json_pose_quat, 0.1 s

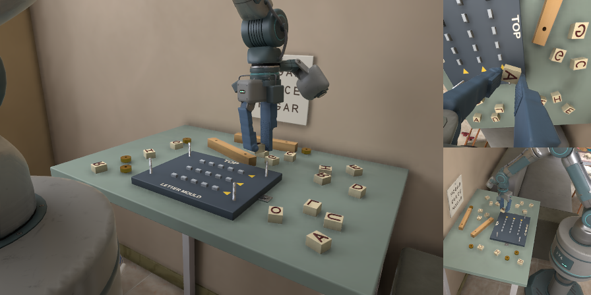R 299 -472 83, -8 -3 -100, 34 -94 0, 28. Base. Camera -348 -220 311, 92 -22 -32, -22 -97 2
{"arm": {"position": [0.299, -0.472, 0.083], "rotation": [0.008, 0.984, 0.171, -0.043], "gripper": 0.028}, "base": [0.000, 0.000, 0.000]}

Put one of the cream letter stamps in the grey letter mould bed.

{"arm": {"position": [0.335, -0.420, 0.081], "rotation": [0.011, 0.956, 0.289, -0.038], "gripper": 0.016}}
